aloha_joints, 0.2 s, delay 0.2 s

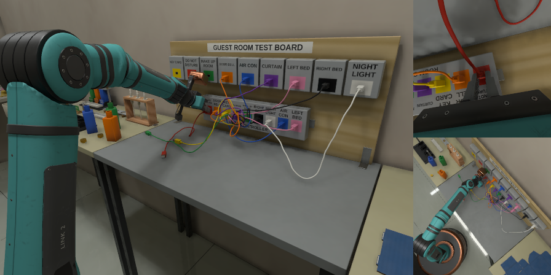R joints -42 15 96 -54 24 65, 776 553 113, 78 27 -56, -33 94 0, 16. Camera 208 -393 446, 47 79 -39, 85 -53 -5
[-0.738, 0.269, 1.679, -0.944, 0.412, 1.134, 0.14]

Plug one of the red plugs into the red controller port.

[-0.737, 0.266, 1.680, -0.940, 0.412, 1.129, 0.24]
